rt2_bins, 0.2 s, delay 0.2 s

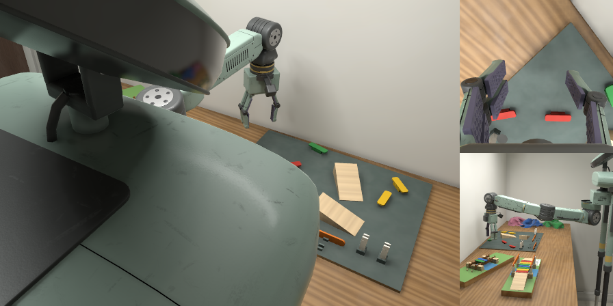R 869 166 95, 3 -1 -100, 70 -72 3, 72. Base. Camera -30 -227 693, 71 38 -60, 49 -87 2

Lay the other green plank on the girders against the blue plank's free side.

0 132 113 126 129 125 101 102 128 128 128
